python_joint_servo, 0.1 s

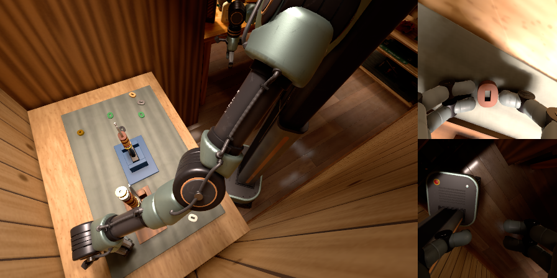R joints -42 18 129 14 -90 90, 183 -281 877, -7 0 -100, 19 -98 -2, 37, tips 0 -28 129, 12 27 130, -12 26 131. L joints 13 38 39 47 -62 126, 384 584 773, 5 -5 -100, 94 -33 6, 27, tips 0 22 130, 12 -22 130, -12 -21 131. Torso joints 862. Base. Camera 142 556 1547, 4 -49 -87, -97 -24 9
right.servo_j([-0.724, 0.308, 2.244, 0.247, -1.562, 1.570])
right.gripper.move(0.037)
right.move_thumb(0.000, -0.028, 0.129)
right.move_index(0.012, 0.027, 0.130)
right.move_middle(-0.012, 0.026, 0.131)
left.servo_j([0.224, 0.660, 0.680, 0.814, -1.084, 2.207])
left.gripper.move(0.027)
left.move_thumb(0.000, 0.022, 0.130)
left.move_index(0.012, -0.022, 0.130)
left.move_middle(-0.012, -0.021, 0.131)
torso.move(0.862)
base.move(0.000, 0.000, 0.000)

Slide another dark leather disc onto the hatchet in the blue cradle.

right.servo_j([-0.724, 0.308, 2.245, 0.247, -1.563, 1.570])
right.move_thumb(0.000, -0.027, 0.130)
right.move_index(0.012, 0.026, 0.130)
left.servo_j([0.228, 0.658, 0.673, 0.817, -1.081, 2.201])
left.gripper.move(0.014)
left.move_thumb(0.000, 0.012, 0.125)
left.move_index(0.012, -0.014, 0.126)
left.move_middle(-0.012, -0.013, 0.127)
